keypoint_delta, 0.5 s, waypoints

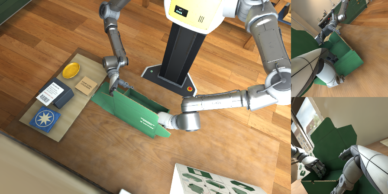R -8 913 470, 78 30 -55, -48 -29 -83, 104, tips 8 -14 130, 24 107 136, 8 106 135, -4 109 129. L 159 954 337, -5 100 -7, 86 0 -51, 24, tips 16 -33 133, 25 -74 135, 6 -74 135, -11 -72 132. Base. Camera 989, 8 88 46, 100 -9 0

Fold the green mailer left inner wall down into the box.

R499509498501492503505506507t500501500i500500500m499499500r493493502 L502506498484500510520500489t500491497i499509498m500505499r500503499 B500500500
